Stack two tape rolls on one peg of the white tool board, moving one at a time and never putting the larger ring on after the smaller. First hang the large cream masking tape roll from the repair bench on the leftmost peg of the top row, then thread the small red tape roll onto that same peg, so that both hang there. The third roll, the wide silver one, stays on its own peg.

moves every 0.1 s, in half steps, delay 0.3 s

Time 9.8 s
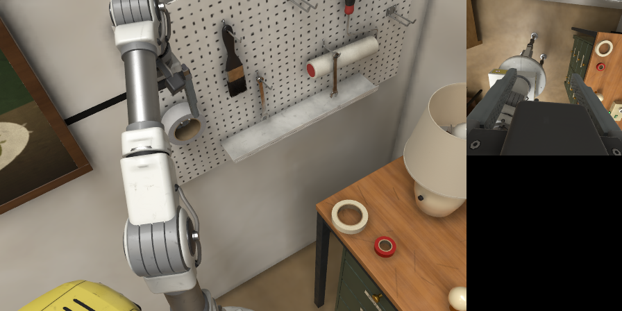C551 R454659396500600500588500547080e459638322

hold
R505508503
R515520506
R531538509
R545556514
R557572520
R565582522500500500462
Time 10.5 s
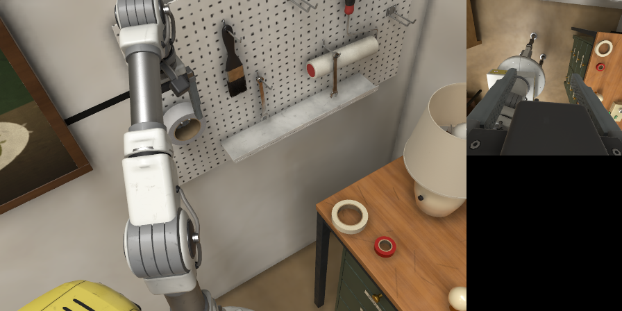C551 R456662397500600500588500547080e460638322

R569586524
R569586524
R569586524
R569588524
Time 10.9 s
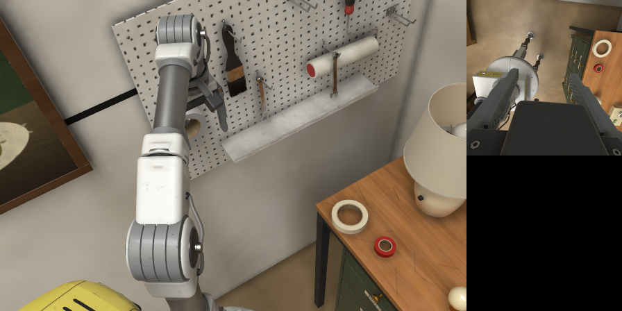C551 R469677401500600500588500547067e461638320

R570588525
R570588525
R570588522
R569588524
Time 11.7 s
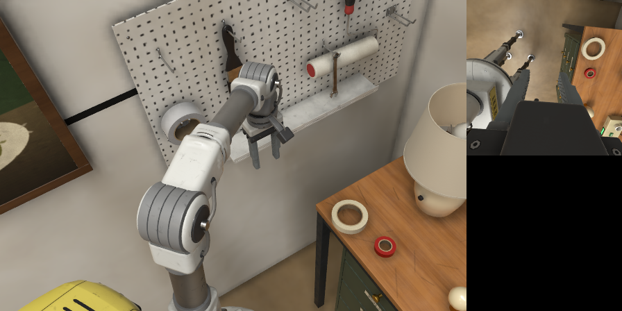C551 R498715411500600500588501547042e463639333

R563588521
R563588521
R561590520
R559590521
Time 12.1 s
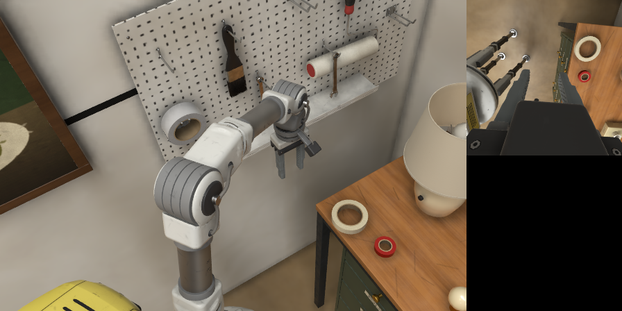C551 R512733416500600500588501547042e467643346

R554590521
R555590519
R552590518
R548590516
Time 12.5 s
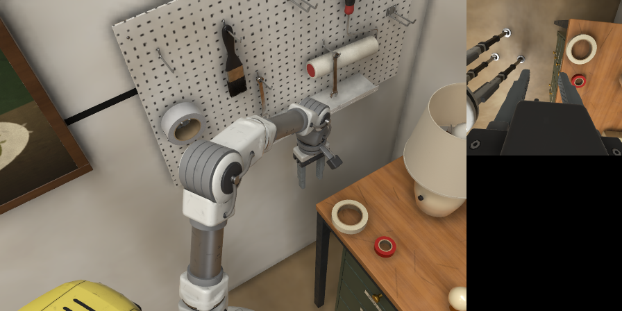C551 R525752420500600500588500547042e474650360

R544592516
R542592515
R537592515
R533594510
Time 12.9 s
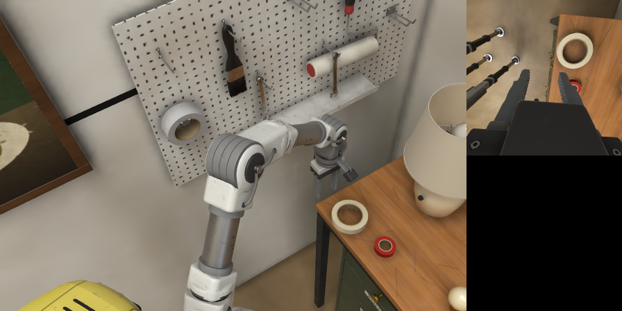C551 R535771424500600499588500547042e484660372

R525594508
R521594506
R513592505
R505586503500502500500
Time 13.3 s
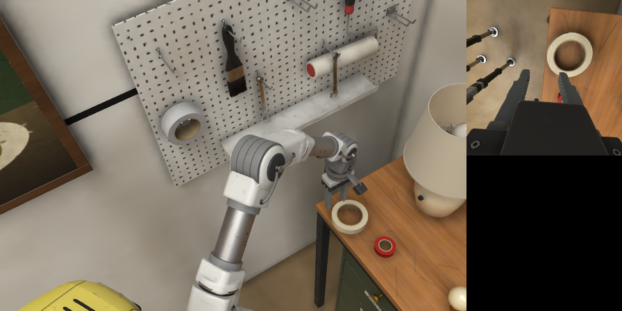C551 R543791427500600499588500547042e493673381

R502570501
R500550500
R500528500
R500510500
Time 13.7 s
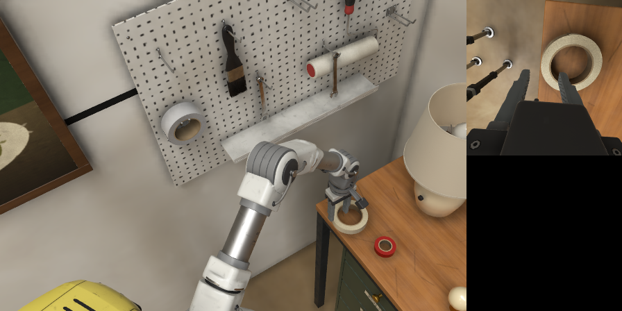C551 R545810427500600499588501547042e499686386

hold
R500500500
hold
R499502502
R501512503
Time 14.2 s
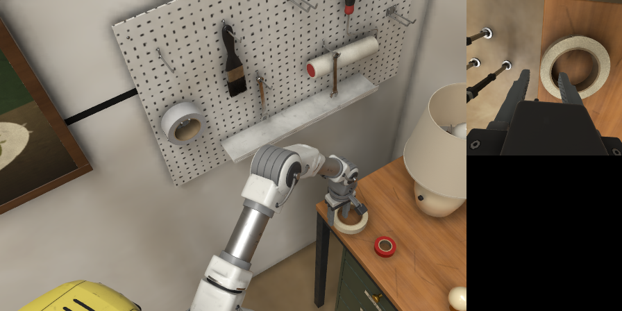C551 R545815427500600500589500547042e501690388

R500522504
R500532504501500498500
R500534504
R499532502
R500524500
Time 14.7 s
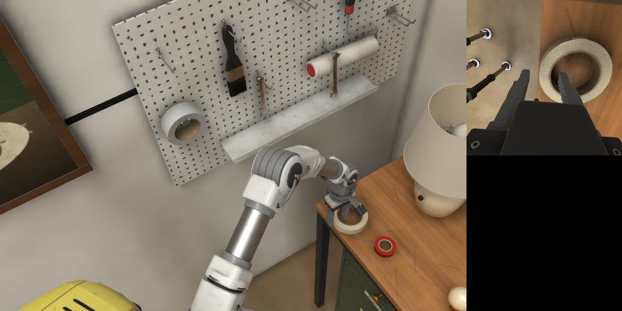C551 R545818428500600499589500547042e502692389

R500512500
hold
R500500500502500501460
R500500500502500501460
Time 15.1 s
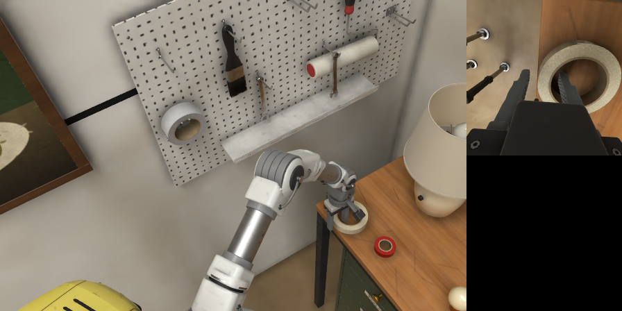C551 R545824428501600500589500547042e503697390

R500500500500500500462
hold
hold
hold
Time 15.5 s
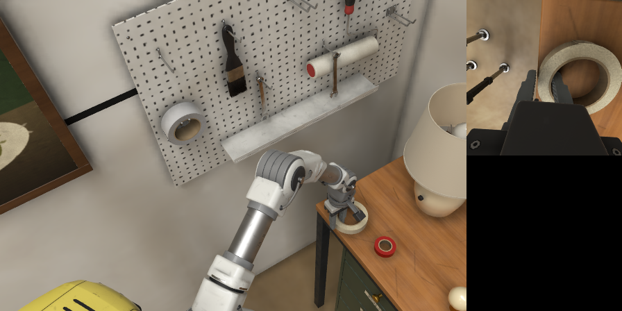C551 R545825428500600501589500546017e503697390

hold
Re509500496
Re521498486
Re527498482
R500498500e525496481
R500486500e514488485
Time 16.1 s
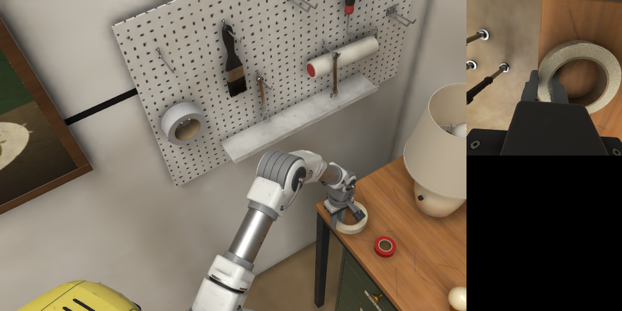C551 R545824428500600500589500547015e504697390

R500470500
R500446500
R500426500
R497406501502500501500
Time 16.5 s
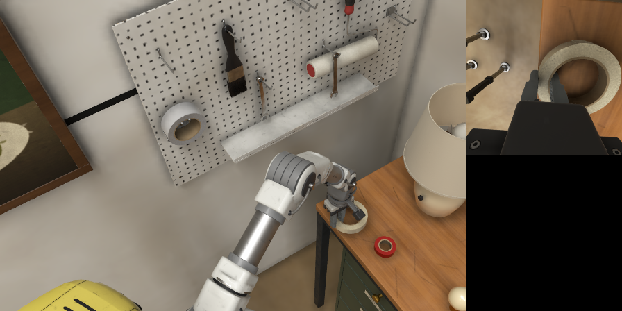C551 R545823428500600500588500547015e508695386

R493394501504500502500
R484392501508500506500
R472394501513500509500
R463396501520500513500
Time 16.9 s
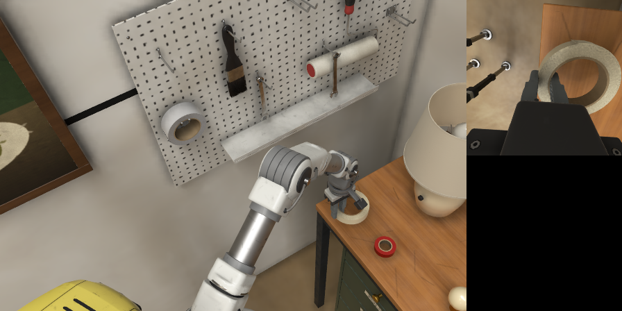C551 R545806429500600501589499547015e506685382

R453398503527500514500
R447400502528500515500
R443402502528500516500
R436404501529498517500
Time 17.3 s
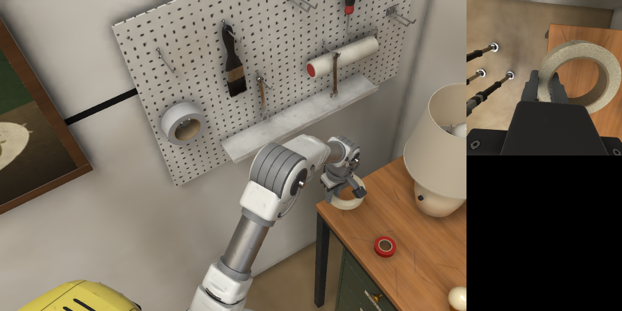C551 R538784429493599513589500546015e502669370

R432408501529498517500
R429410502529500517500
R425410502529500517500
R424412499530500516500
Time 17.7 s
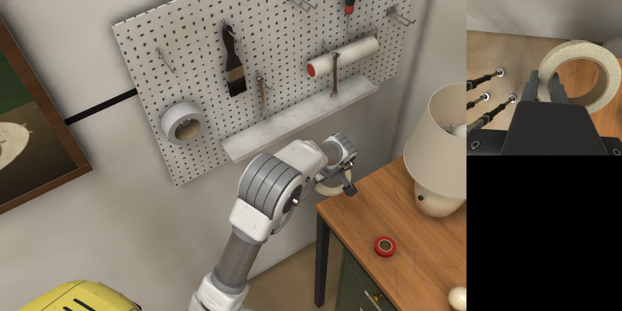C551 R526764429483593533588499547015e498655353

R422414498532500516500
R422414498531500518500
R421414500529500517500
R421412500529498517500
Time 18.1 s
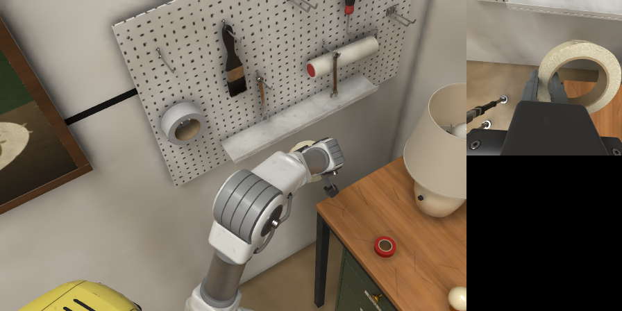C551 R510745429473581552589499546015e490646339

R422414498530498516500
R425412497530500516500
R422412498529500517500
R422412498529498517500
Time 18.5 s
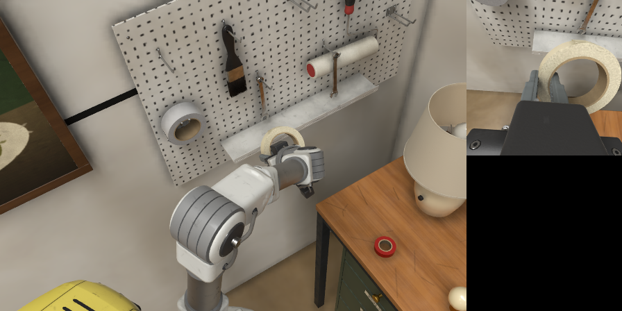C551 R494727429464564568589500546015e476640329

R425414497530498516500
R424412495530500516500
R424412495530500516500
R426412496530498516500e428512470
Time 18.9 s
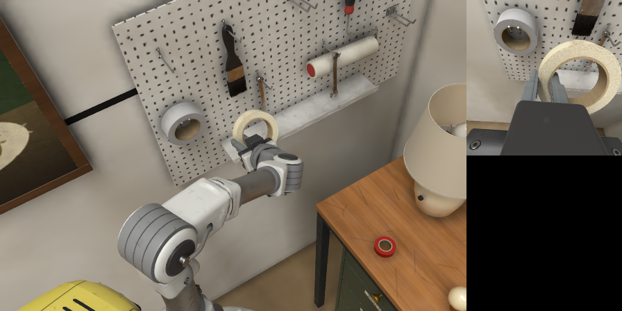C551 R477709428458544579588500547015e459638322

R428416499528498516500e420518481
R429422502524500515500e422520480
R430428505520500510500e444518469
R435436509514500507500e464514466
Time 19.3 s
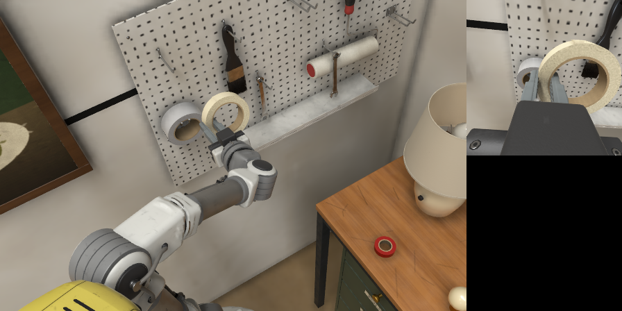C551 R462690427454521586588500547015e443640314

R444448516509500505500
R458466521505500503500
R471480521
R486492513
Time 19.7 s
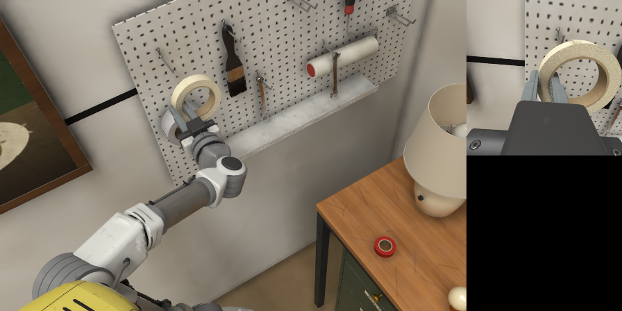C551 R447676429454507588589500547015e430643308

hold
hold
hold
R494496515
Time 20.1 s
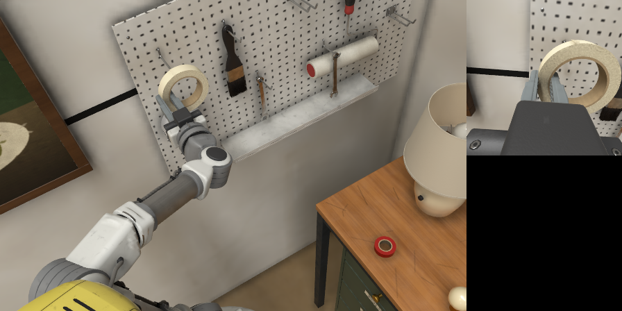C551 R442672432453505588588500547015e428644307

R485494528
R479496541e509494522
R477498544e510494528
R475498548
R476500546
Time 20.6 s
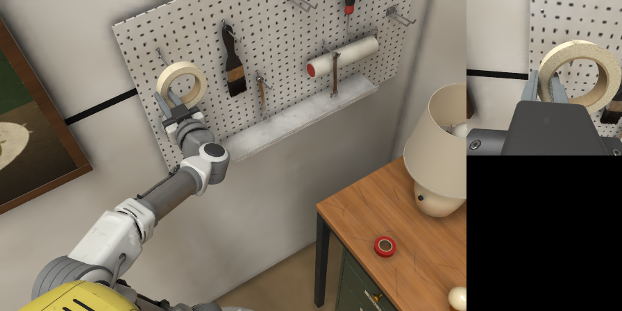C551 R441671435453505588588500547015e430643308

R476500546
R477504544
R480508539
R481512533
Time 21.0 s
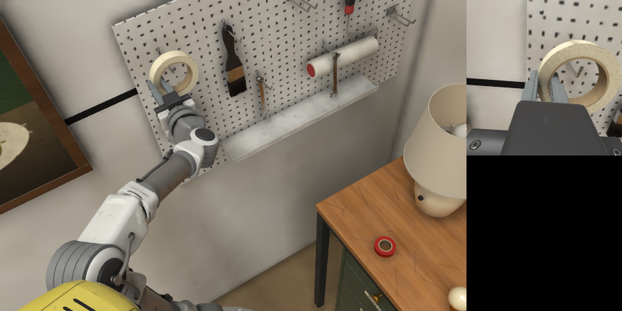C551 R435671445453505588588500547015e435641314

R485518524
R492524516
R495524509
R498520504
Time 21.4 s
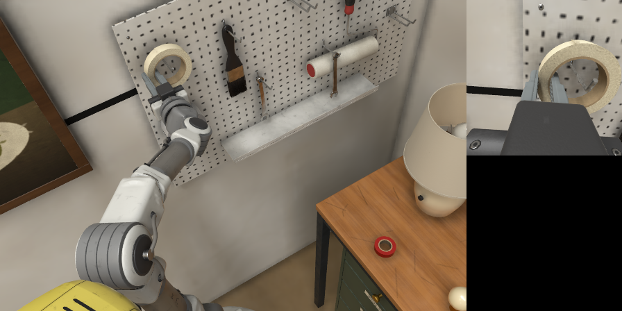C551 R431673454453505588588500547015e445639319

R500512500
hold
hold
R498500499500500500527
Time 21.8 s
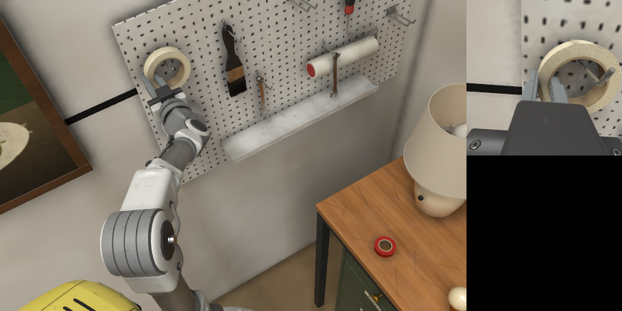C551 R429677456453505588588500547015e452638323

hold
R500500500
hold
R503500499
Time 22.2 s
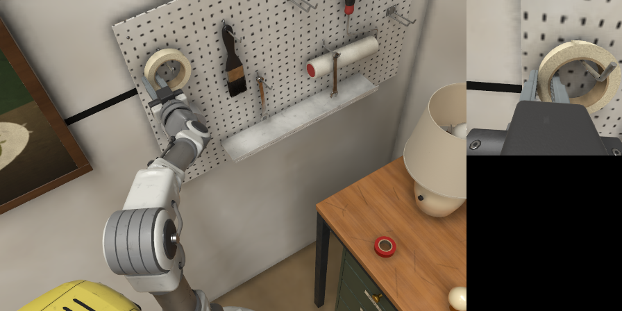C551 R430678456453505588588500547025e452638323

R506500488
R514500473e451506482
R521500455e430510471
R532502442e426514464
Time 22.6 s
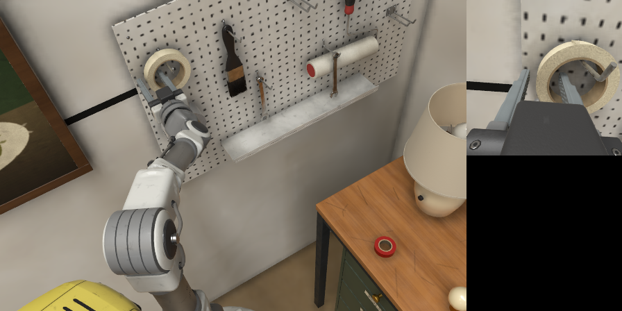C551 R430678456453505588588500547042e452638323

R533500436e435516464
R531500440e447516468
R525500452
R519500467
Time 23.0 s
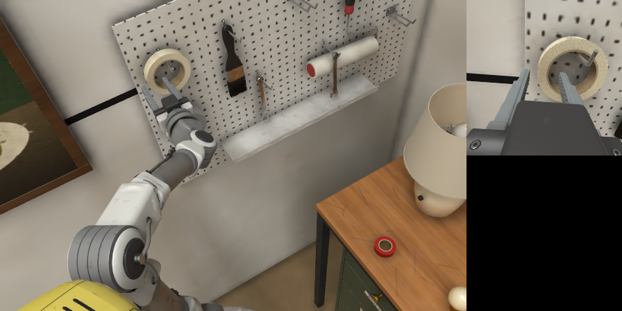C551 R434678447454505588589500546042e439640317

R510500485
hold
hold
R500500500
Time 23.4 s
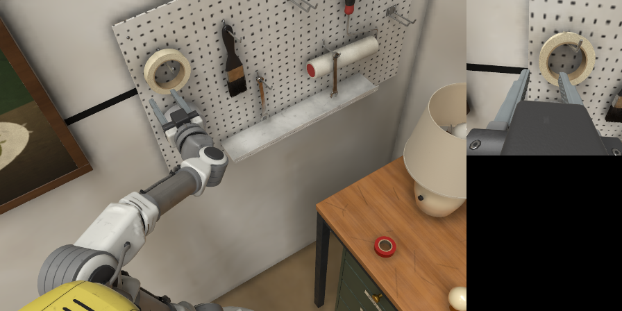C551 R440678437454505588589500546042e431643312

hold
R507504495
R518508487
R537518481498500499500
R554534478497500496500
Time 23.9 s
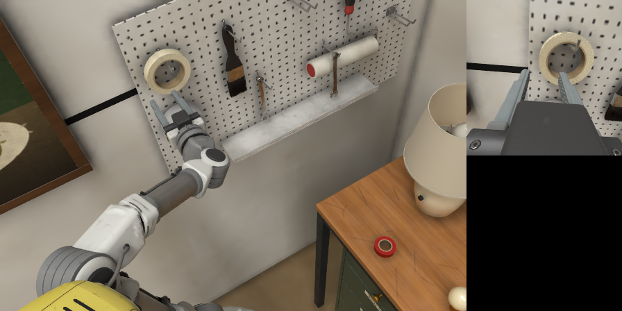C551 R440678436453505588588500547042e430643311

R575550480493500496500
R588560482488500494500
R593566485480500490538
R593568485477500488500
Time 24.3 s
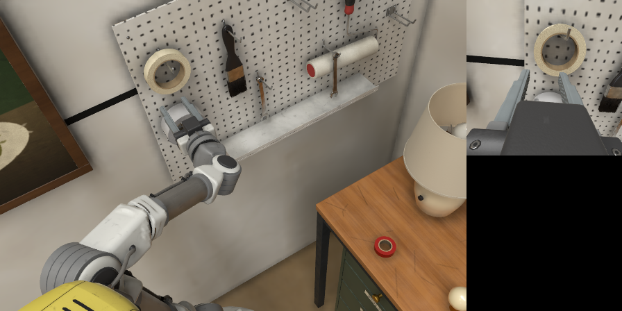C551 R447682433454506588589500546042e433642313

R593570485475500487500
R594572483473500486500
R596572484472500485500
R596570484472500484500
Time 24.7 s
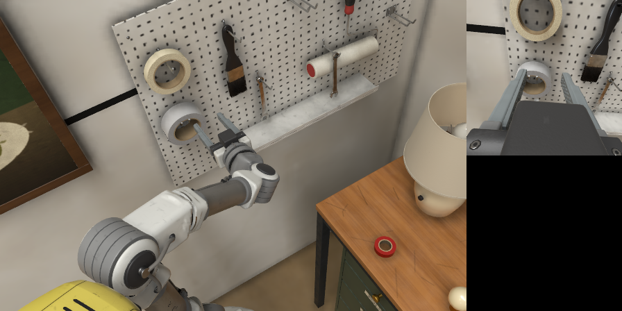C551 R466695429454520587588500547058e447639319

R597570482474500485500
R597570482473500486500
R594570483473500486500
R595570481472502485500e577516508
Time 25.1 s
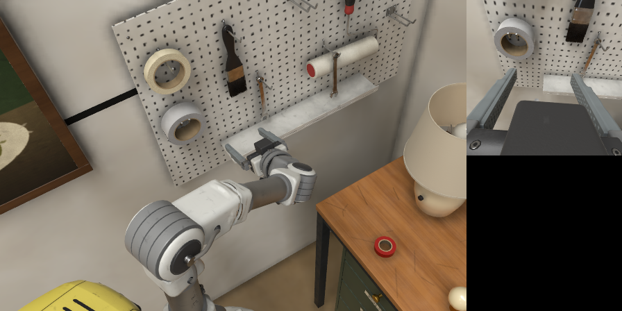C551 R486710426457541581588500547080e463638323

R595568481474502485500e576518510
R595568481474500485500e571522514
R592570482473500486500
R592570482473502486500
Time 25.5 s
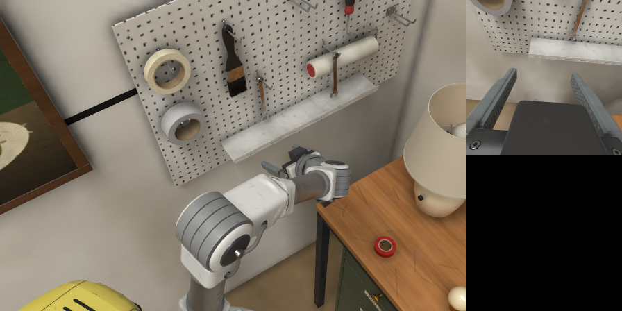C551 R506725422462559571588500547080e480641326

R591570481474500485500
R589574480474500485500
R588574482474502485500
R586574481473502486500
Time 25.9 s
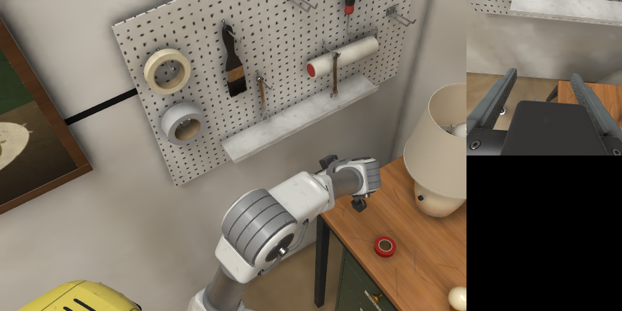C551 R526740418469575558588500547080e495646330

R581574483475500487500
R578576484476500485500
R574578484476500485500
R572580483476500485500
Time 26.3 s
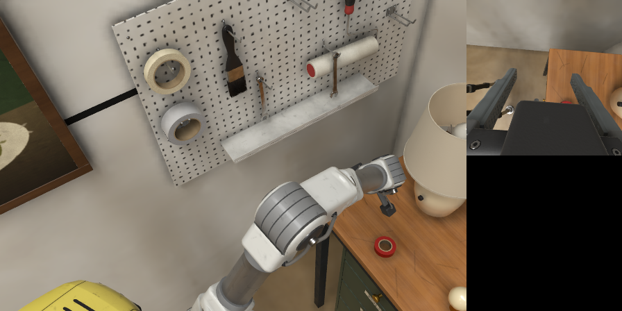C551 R545755414477587543588500547080e506654338

R566584485476500485500
R562584485476502485500
R556586488478502486500
R548588489479500489500
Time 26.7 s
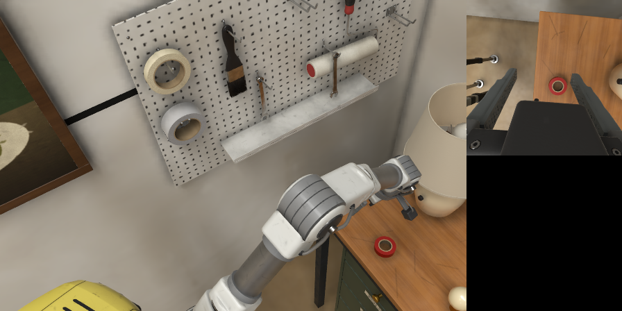C551 R561772411485595527588500547080e515664348

R539590489480500490500
R531592491483500489500
R521590495488500492500
R511586497492500494500
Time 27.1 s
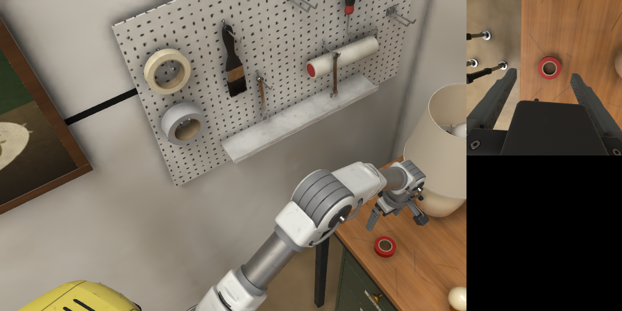C551 R573790408494599511588500547080e521677359

R505574496
R500554500
R500528500
R500512500
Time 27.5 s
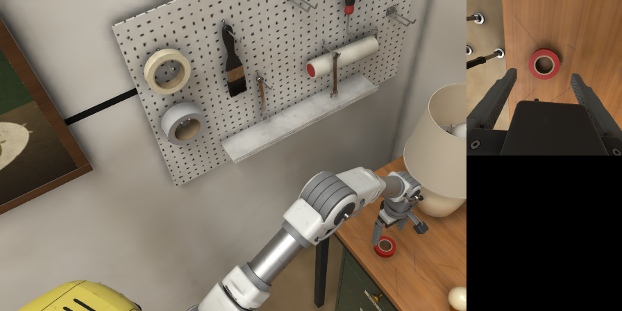C551 R577809406499600501588500547080e525690367

R499502502
hold
hold
R500508500498500499500
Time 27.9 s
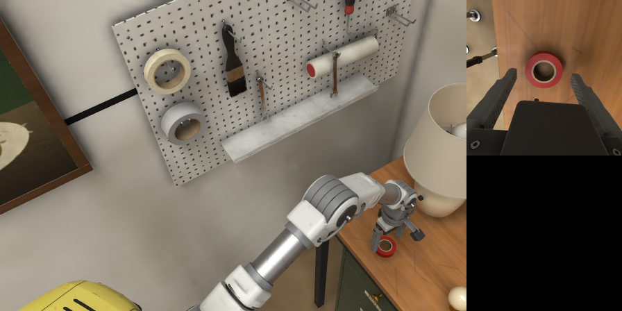C551 R577816406500600501588500547080e526695369

R501518498
R498528499
R499534497
R498530499
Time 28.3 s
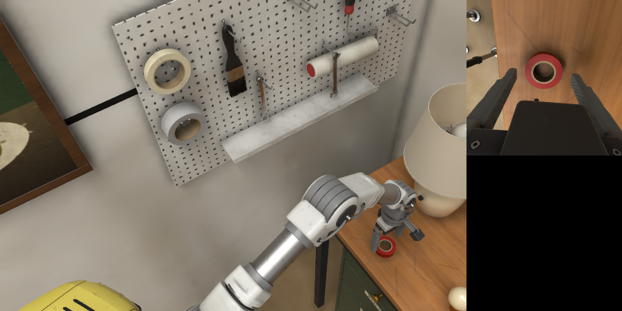C551 R577817406500600500588500547080e526696369

R500522500
hold
R500502500
R500500500500500500460
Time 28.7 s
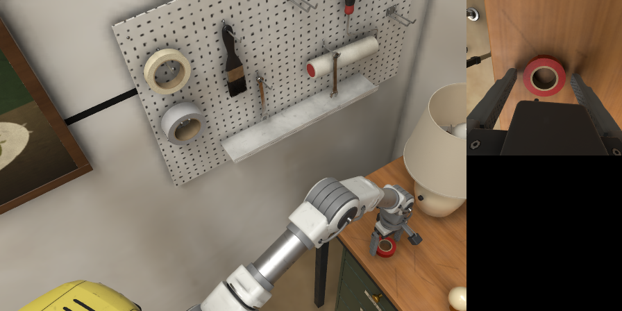C551 R577823406500600500588500547080e527700370

R500500500500500500460
R500500500500500500460
R500500500500500500460
R500500500500500500490
